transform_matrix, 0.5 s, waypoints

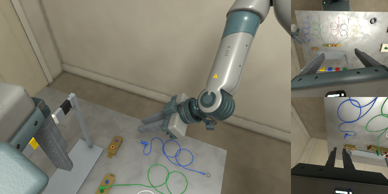R 536 -369 81, 71 -7 -70, 8 100 -1, 25. L 594 -26 347, 0 0 -100, 0 100 0, 128. Camera 455 -2 621, 14 -67 -73, -97 -23 2
right matrix: -0.698 0.084 0.711 0.536 0.053 0.996 -0.067 -0.369 -0.714 -0.009 -0.700 0.081; gripper: 0.025
left matrix: -1.000 0.000 -0.002 0.594 0.000 1.000 0.003 -0.026 0.002 0.003 -1.000 0.347; gripper: 0.128

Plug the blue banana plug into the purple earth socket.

right matrix: -0.653 0.085 0.753 0.526 0.056 0.996 -0.064 -0.347 -0.756 0.000 -0.655 0.034
left matrix: -1.000 0.000 -0.002 0.593 0.000 1.000 0.001 -0.026 0.002 0.001 -1.000 0.348
